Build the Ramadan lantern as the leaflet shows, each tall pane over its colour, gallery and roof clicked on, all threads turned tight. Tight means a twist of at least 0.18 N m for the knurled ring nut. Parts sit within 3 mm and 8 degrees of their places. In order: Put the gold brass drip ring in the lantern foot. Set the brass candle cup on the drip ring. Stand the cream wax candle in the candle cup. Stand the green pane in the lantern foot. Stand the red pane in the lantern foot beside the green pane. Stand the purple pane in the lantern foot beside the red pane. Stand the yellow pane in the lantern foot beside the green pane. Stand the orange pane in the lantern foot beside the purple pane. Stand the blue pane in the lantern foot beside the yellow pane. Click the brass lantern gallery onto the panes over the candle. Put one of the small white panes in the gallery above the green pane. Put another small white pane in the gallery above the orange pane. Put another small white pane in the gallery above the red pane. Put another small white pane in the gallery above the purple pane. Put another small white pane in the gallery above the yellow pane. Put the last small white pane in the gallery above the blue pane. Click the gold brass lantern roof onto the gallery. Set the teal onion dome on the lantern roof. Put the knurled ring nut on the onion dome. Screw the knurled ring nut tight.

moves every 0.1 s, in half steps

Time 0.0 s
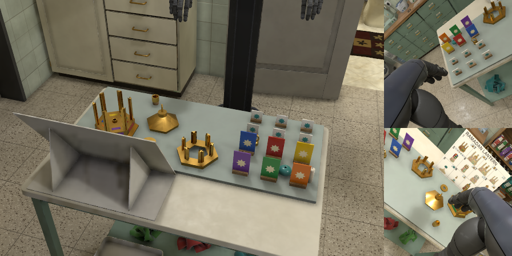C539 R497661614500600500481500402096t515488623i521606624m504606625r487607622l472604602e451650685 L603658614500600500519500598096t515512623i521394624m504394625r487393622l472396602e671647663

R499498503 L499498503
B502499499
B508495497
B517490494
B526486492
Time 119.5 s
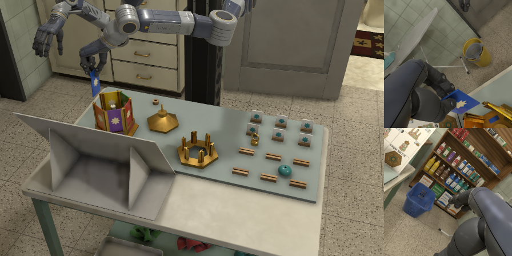C539 R368704614489590459477457413096t515488623i521606624m504606625r487607622l472604602e419723693 L422686550489599490596508473000t515459623i524448625m506447625r490458556l478459551e525653566

hold
hold
hold
hold
L506498501
hold
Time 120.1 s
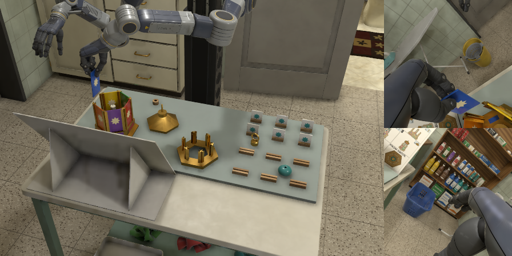C539 R368704614489590459477457413096t515488623i521606624m504606625r487607622l472604602e419723693 L423686550489599490596508473000t515459623i524448625m506447625r490458556l478459551e525653565

hold
hold
L504504502500502500500
L504510502
L503510501
L503506501
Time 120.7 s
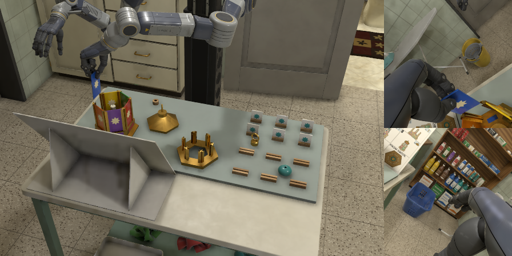C539 R368704614489590459477457413096t515488623i521606624m504606625r487607622l472604602e419723693 L423689550489599490596508472000t515459623i524448625m506447625r490458556l478459551e526654565

L504506502
L504506502
L504506502
L504506502t507457470r499499499
L505506504
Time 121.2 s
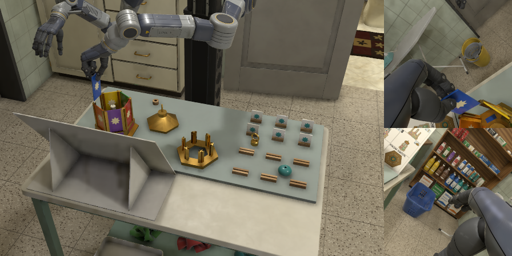C539 R368704614489590459477457413096t515488623i521606624m504606625r487607622l472604602e419723693 L423691550489599490596508472000t515459623i524448625m506447625r490457556l478459551e526655565

L504504507
L503504501504500500500
L501506494511500498500
L499510491514500496500
L499510491512500497500
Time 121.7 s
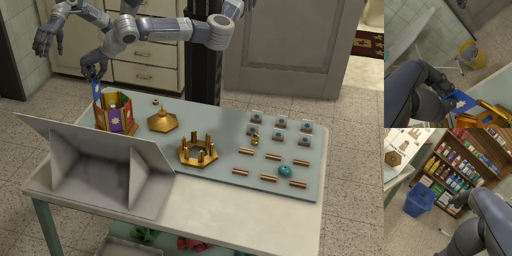C539 R368704614489590459477457413096t515488623i521606624m504606625r487607622l472604602e419723693 L423693549491600498596508473000t515459623i524448625m506447625r490457556l478459551e524657566

L501506494508500498500
hold
hold
hold
L504498502
L503504501
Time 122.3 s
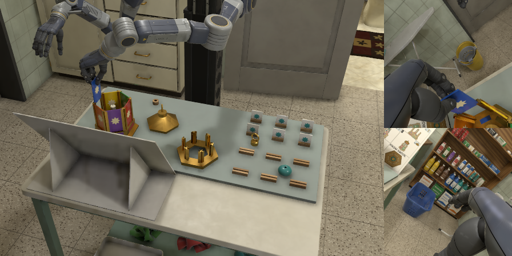C539 R368704614489590459477457413096t515488623i521606624m504606625r487607622l472604602e419723693 L422693549492600500596508473000t515459623i524448625m506447625r490457556l478459551e522657567

L502516499502500499500
L502528499
L503538498503500501500
L504544500
L503548501500500500500e501520502
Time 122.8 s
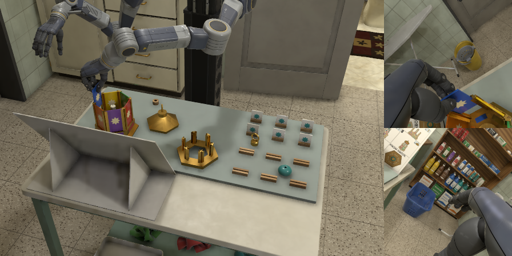C539 R368704614489590459477457413096t515488623i521606624m504606625r487607622l472604602e419723693 L422702548492600502596508474000t515458623i524448625m506447625r490457556l478459551e521663567

L503544501
L504538502
L504530502
L506520501
L504512500
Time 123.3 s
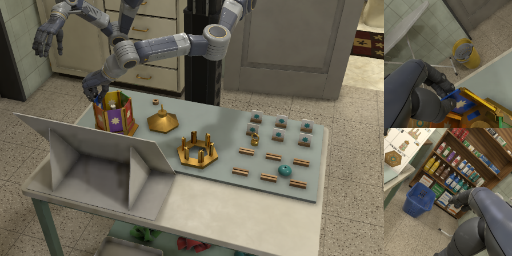C539 R368704614489590459477457413096t515488623i521606624m504606625r487607622l472604602e418723694 L422712548492600501596508473000t515458623i524448625m506447625r490457556l478459551e522667567

L503506501
L504504502t503476489i497513494m499513493
L504502502t500499500i500500501m500501500
Lt500501500i500498500m500499500
Lt500502499i499498499m501498499
